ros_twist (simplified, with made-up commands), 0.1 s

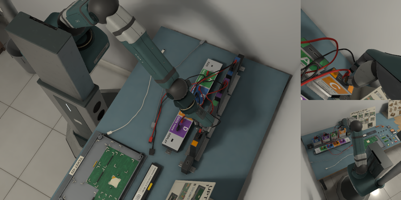R -43 -631 188, -14 0 -99, 1 -100 0, 0, tips 15 35 125, 16 54 126, 6 44 68. Base. Camera -520 -782 1431, 35 28 -89, 49 -87 -7

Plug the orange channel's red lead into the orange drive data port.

twist: {linear: {x: -0.009, y: 0.001, z: 0.015}, angular: {x: 0.02, y: 0.08, z: 0.01}}
gripper: {position: 0.000}
thumb: {thumb_x: 0.000, thumb_y: 0.000, thumb_z: 0.000}
index: {index_x: 0.000, index_y: 0.000, index_z: 0.000}
middle: {middle_x: 0.000, middle_y: 0.000, middle_z: 0.000}
cmd_vel: {linear: {x: 0.000, y: 0.000}, angular: {z: 0.00}}
